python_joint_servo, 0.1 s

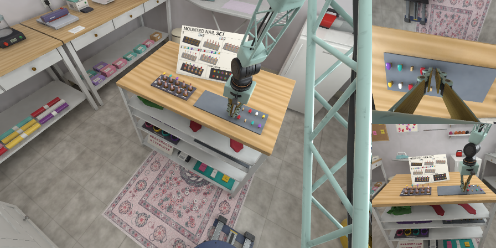R joints -29 47 111 -21 14 48, 721 352 39, 17 0 -98, -1 100 0, 11. Torso joints 217. Camera 44 248 778, 52 31 -80, 51 -86 0
arm.servo_j([-0.508, 0.825, 1.937, -0.362, 0.242, 0.843])
arm.gripper.move(0.011)
torso.move(0.217)

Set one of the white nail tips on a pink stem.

arm.servo_j([-0.509, 0.788, 1.939, -0.320, 0.274, 0.800])
arm.gripper.move(0.000)
